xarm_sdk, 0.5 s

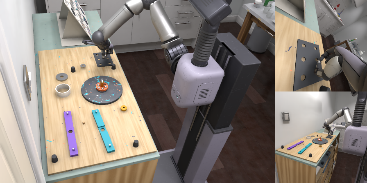R 345 -425 37, 0 -1 -100, -67 -75 1, 3, tips 14 26 90, 16 48 91, 5 37 54, -8 35 49. Base. Camera 615 756 898, -28 -69 -67, -95 30 9
arm.set_servo_cartesian([345.3, -425.2, 37.1, 179.6, -0.2, -41.7])
arm.set_gripper_position(35)
arm.move_thumb(14.3, 26.4, 89.8)
arm.move_index(15.9, 48.0, 91.3)
arm.move_middle(5.5, 36.7, 54.4)
arm.move_ring(-8.1, 34.8, 48.6)
base.move(0.0, 0.0, 0.0)

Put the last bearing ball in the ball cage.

arm.set_servo_cartesian([369.7, -324.3, 51.1, 179.8, 0.0, -8.9])
arm.set_gripper_position(0)
arm.move_thumb(14.6, 28.5, 88.4)
arm.move_index(16.4, 44.4, 89.7)
arm.move_middle(5.5, 36.7, 54.3)
arm.move_ring(-8.1, 34.9, 48.5)
